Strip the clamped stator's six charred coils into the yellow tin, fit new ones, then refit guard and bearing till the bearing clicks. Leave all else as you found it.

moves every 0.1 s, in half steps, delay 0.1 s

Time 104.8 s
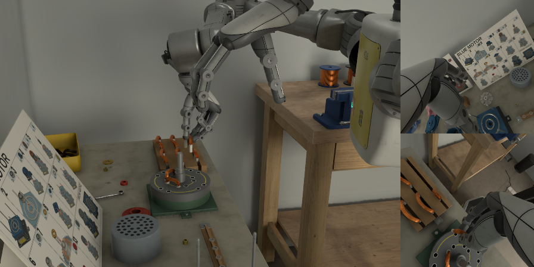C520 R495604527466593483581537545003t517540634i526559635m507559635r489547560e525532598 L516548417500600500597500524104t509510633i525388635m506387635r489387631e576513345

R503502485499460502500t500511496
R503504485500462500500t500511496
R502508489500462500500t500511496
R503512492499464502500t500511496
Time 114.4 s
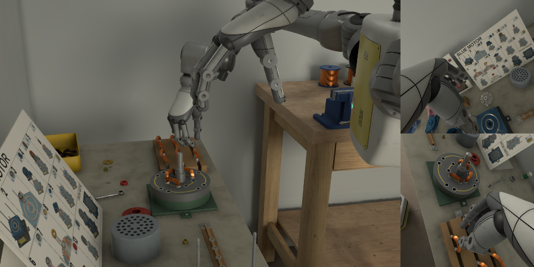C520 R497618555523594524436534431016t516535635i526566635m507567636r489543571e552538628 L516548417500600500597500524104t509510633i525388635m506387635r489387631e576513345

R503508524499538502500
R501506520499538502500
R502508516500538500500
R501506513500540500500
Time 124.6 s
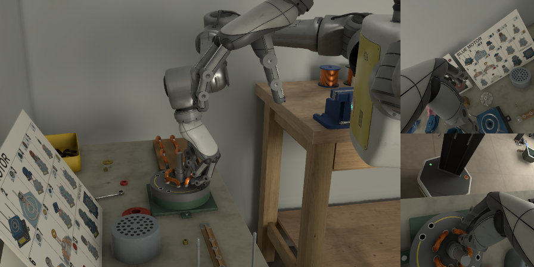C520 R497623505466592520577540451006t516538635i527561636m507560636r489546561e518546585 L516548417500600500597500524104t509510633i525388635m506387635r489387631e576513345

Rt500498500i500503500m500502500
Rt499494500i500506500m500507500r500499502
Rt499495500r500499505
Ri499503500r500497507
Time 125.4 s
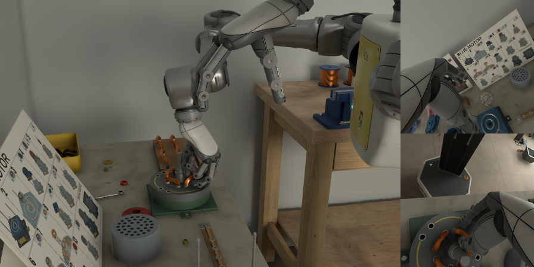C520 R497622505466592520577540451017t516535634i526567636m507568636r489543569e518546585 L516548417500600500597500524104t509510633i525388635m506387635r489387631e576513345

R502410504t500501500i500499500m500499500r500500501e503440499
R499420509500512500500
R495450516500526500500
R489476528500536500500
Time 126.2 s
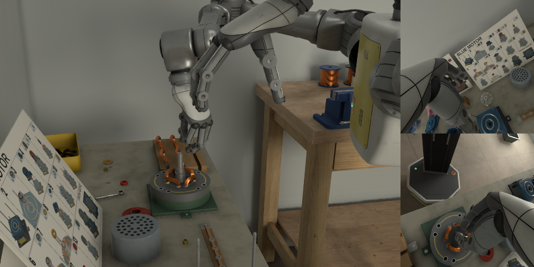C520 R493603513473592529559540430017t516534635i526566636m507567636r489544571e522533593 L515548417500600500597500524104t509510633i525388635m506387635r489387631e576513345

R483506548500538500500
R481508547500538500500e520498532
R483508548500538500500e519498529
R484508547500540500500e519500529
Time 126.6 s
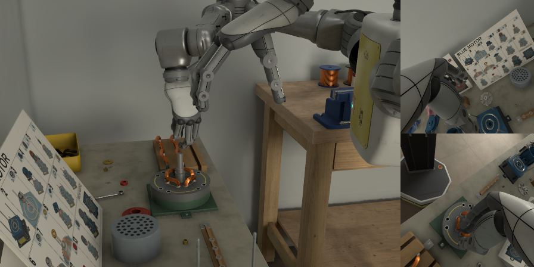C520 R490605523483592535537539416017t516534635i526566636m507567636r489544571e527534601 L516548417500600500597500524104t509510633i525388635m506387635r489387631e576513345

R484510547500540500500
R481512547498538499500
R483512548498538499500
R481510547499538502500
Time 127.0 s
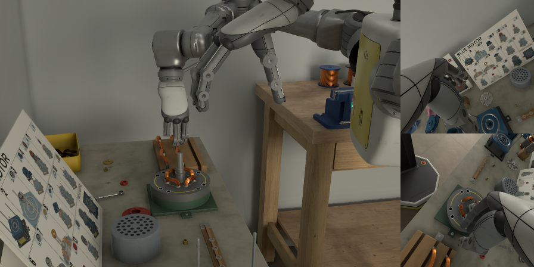C520 R486607533494592538512539409017t516534635i526566636m507567636r489544571e531534607 L516548417500600500597500524104t509510633i525388635m506387635r489387631e576513345

R483510548499540502500
R483510548500540500500
R483510548500538500500
R481510547499538502500
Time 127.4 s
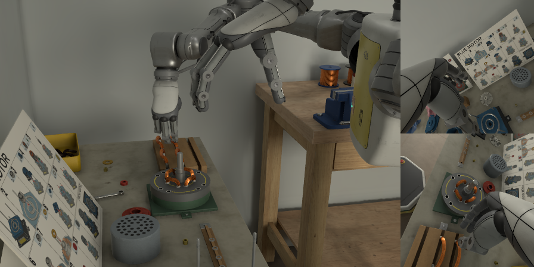C520 R483610543506592538485538409017t516534635i526566636m507567636r489544571e536535613 L516548417500600500597500524104t509510633i525388635m506387635r489387631e576513345

R483512548499538502500e518498519
R484512549500538500500e515496514
R483510548500538500500e517506518
R483510548499540502500e515510517
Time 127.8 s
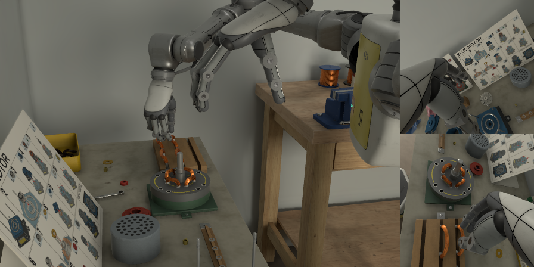C520 R479612553516593534460538416017t516534635i526566636m507567636r489544571e540535617 L516548417500600500597500524104t509510633i525388635m506387635r489387631e576513345

R483510548501540503500
R484512549502538501500
R483512548500538500500
R483510548499538502500
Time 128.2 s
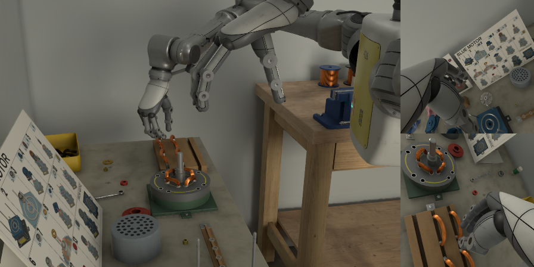C520 R475615563525593528438538431017t516534635i526566636m507567636r489544571e543537621 L516548417500600500597500524104t509510633i525388635m506387635r489387631e576513345

R483510548499538502500
R484510549499538502500
R484512549501540503500
R483512551501540503500
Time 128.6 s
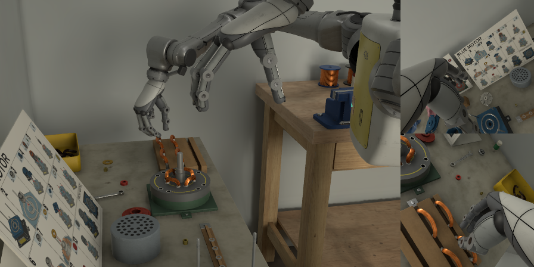C520 R472617572532593519421537451017t516534635i526566636m507567636r489544571e546538624 L516548417500600500597500524104t509510633i525388635m506387635r489387631e576513345

R483514551500538500500e503502502
R488516540500534500500e502502501
R493516522501528503500
R499510509501518503500
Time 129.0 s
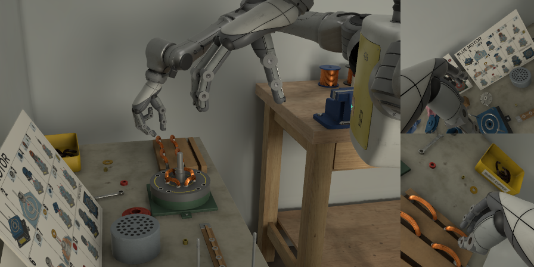C520 R468621582536593510411537475017t516534635i526566636m507567636r489544571e548539625 L516548417500600500597500524104t509510633i525388635m506387635r489387631e576514345

hold
hold
hold
R500512500
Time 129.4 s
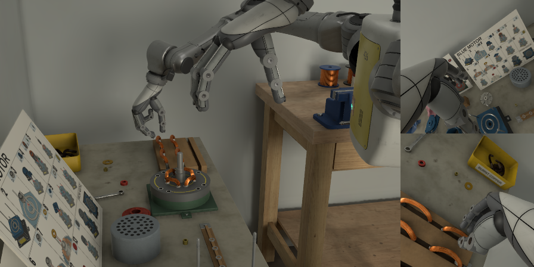C520 R468622583536593507409536482017t516534635i526566636m507567636r489544571e548540626 L516548417500600500597500524104t509510633i525388635m506387635r489387631e576513345

R498526499
R500530500
R500524500t500503500i500498500m500497500
R502514501t501506500i500494500m500494500
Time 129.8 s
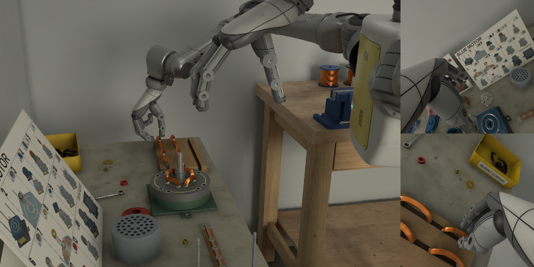C520 R468627583536593507409536482017t516534635i526566636m507567636r489544571e547543625 L516548417500600500597500524104t509510633i525388635m506387635r489387631e576513345

R503506499t501506500m500494500
Rt501506500i500494500m500494500
Rt500501500i500494500m500494500
Rt500503499i500498499m500498499
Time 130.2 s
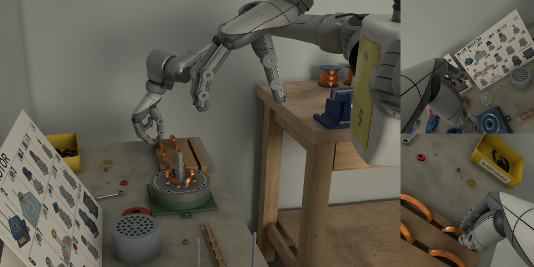C520 R468629583536593507409536482006t517539635i526561636m507561636r489544571e547544625 L516548417500600500597500524104t509510633i525388635m506387635r489387631e576513345

Rt501509497i499497498m500497498r500500499
Rt502516495i499496498m499496497r500500497
Rt502516495i498494498m499494497
R502488501t501514495r500500497
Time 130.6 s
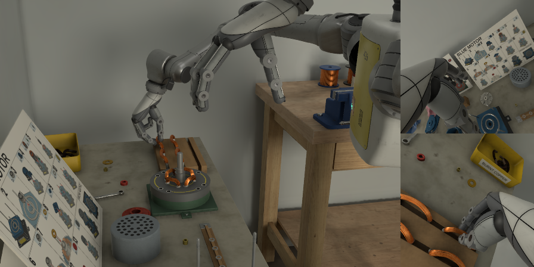C520 R468629583536593507409536482004t517540635i526560636m507560636r489544570e547544625 L516548417500600500597500524104t509510633i525388635m506387635r489387631e576513345

R502476501t501514495r500500497
R502464501t501513495i499493497r500500497
R503460499t501513495r500500497
R503462499t501513496r500501497
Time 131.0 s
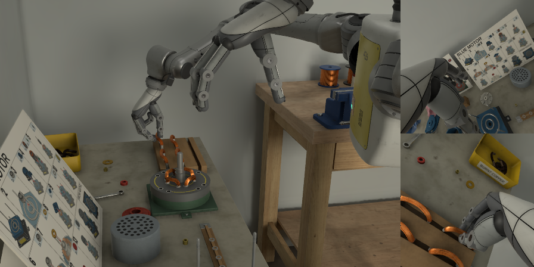C520 R468625583535593507409536482003t517540634i525560636m507560636r489544566e548542625 L516548417500600500597500524104t509510633i525388635m506387635r489387631e576513345

R503470499t501513496m500494497r500501497
R502482501t501513496r500501497
Rt501514496r500501498
Rt501514495
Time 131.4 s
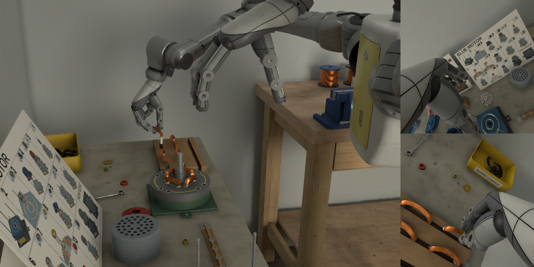C520 R468619583535593507409536482003t517540634i526560635m507559635r489545562e549539626 L516548417500600500597500524104t509510633i525388635m506387635r489387631e576513345

Rt501514495r500502499
R503496499t501514495
R503484499500494500500t501513496
R504472498500484500500t501513496
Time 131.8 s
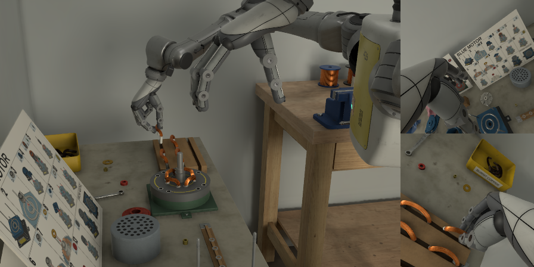C520 R468619583535593507409536482003t517540634i526560635m507559635r489547560e549539626 L516548417500600500597500524104t509510633i525388635m506387635r489387631e576513345

R507470490500474500500t501514495
R509476482500466500500t501514495
R515482474500462500500t501514495e493488493
R519484467500460500500t501513495
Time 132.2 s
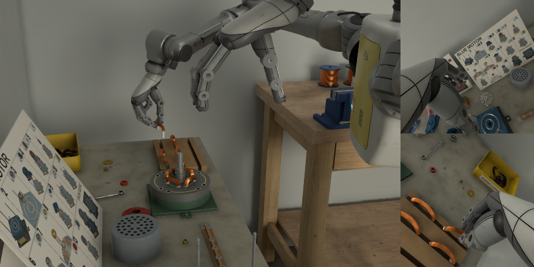C520 R468614581534593513413536467003t517540634i526560635m507559635r489547560e549537626 L516548417500600500597500524104t509510633i525388635m506387635r489387631e576513345

R521486464501460498500t501513495
R521488464499460497500t501514496
R520488465498462499500t501514496
R519488467500462500500t501514496
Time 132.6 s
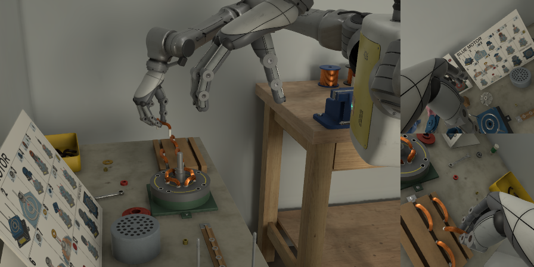C520 R472611574529593523427537443003t517540634i526560635m507559635r489547560e548535624 L516548417500600500597500524104t509510633i525388635m506387635r489387631e576513345

R519490467500462500500t501514495
R519490467501460498500t501514495
R522490467501460498500t501514495
R522488467500462500500t501513495e485492486
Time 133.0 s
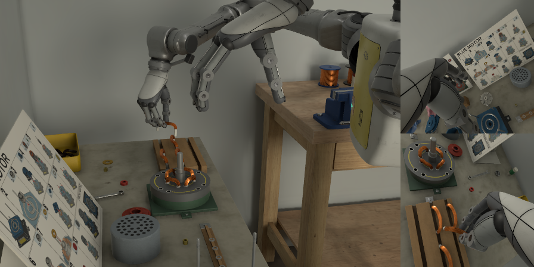C520 R475609567521593530446537425003t517540634i526560635m507559635r489547560e546535623 L516548417500600500597500524104t509510633i525388635m506387635r489387631e576513345

R522488467498462499500t501513495
R521488468501462498500t501514495
R521490468501462498500t501514496
R521490468500460500500t501514496
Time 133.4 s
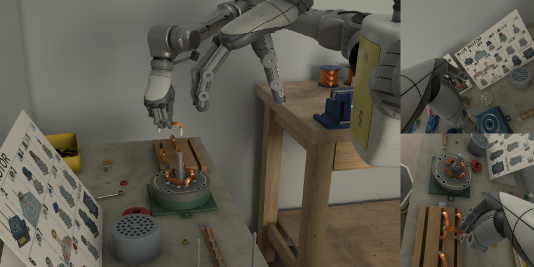C520 R479607561512593536469538413003t517540634i526560635m507559635r489547560e544533621 L516548417500600500597500524104t509510633i525388635m506387635r489387631e576513345

R521488468500460500500t501514496
R521488468500462500500t501514495
R521490468501462498500t501514495
R521490468501462498500t501514495
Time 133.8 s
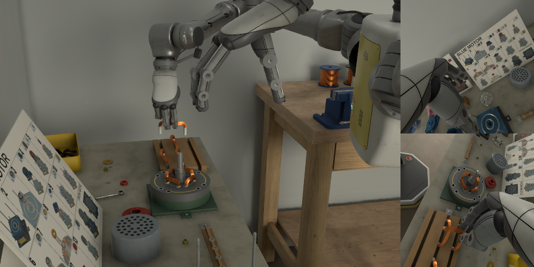C520 R482605554501593538495538408003t517540635i526560635m507559635r489547560e541533618 L516548417500600500597500524104t509510633i525388635m506387635r489387631e576513345

R521488468500462500500t501513495e483494482
R521488468500462500500t501513496e485494483
R521490471500460500500t501514496e481496478
R521492471500460500500t501514496
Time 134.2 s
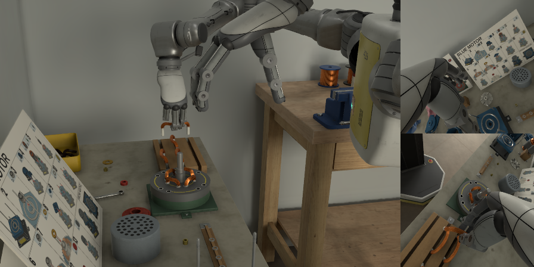C520 R485603547490592537522538410003t517540634i526560635m507559635r489547560e538532615 L516548417500600500597500524104t509510633i525388635m506387635r489387631e576513345

R520488470500462500500t501514495
R521488468500462500500t501514495
R521488471500462500500t501514495
R521490471500460500500t501514495
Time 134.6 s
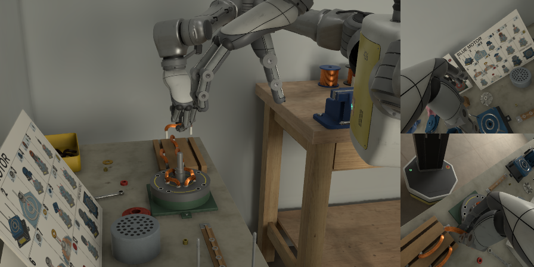C520 R489601540480592533546539420003t517540634i526560635m507559635r489547560e535532611 L516548417500600500597500524104t509510633i525388635m506387635r489387631e576513345

R521490471501460498500t501514495
R521490471500462500500t501514495
R521490471502462501500t501514496
R520490473502462501500t500514496e483492475
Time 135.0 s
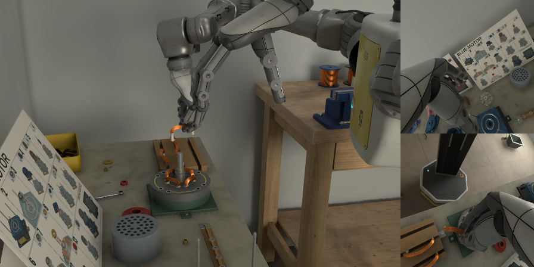C520 R492599533471592526567539437003t517540634i526560635m507559635r489547560e531532607 L516548417500600500597500524104t509510633i525388635m506387635r489387631e576513345

R520490470500460500500t501514495
R519490472500462500500t501514495
R520492473500462500500t501514495
R520494473500462500500t500514495
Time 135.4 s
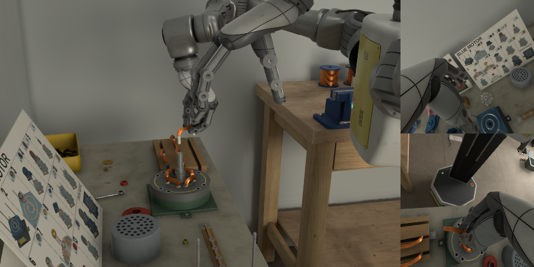C520 R496598526465592517582539459003t517540635i526560635m507559635r489547560e528531602 L516548417500600500597500524104t509510633i525388635m506387635r489387631e576513345

R521496471500460500500t500514495
R520496470500462500500t500514495
R519498472500462500500t500514495
R516502475500460500500t500514496m499495498e486500474
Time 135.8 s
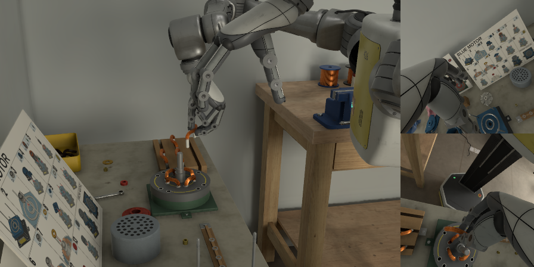C520 R499597519461592507590540483003t517540634i526560635m507559635r489547560e525531597 L516548417500600500597500524104t509510633i525388635m506387635r489387631e576513345

R515506481499460502500t500514496
R512512486499462502500t500514495
R509528489500472500500t500514495
R509544494500480500500t500514495
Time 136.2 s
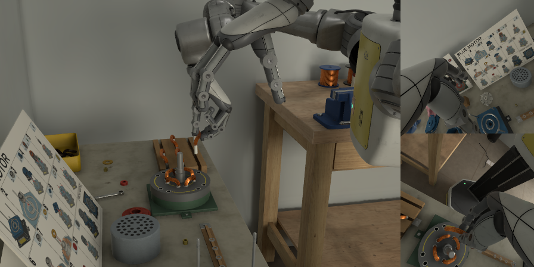C520 R502598514460592495591540509003t517540635i526560635m506560636r489547560e522532593 L516548417500600500597500524104t509510633i525388635m506387635r489387631e576513345

R506558499t500513495
R504562501t500513495
R503554502t500514495
R502538501t500514496
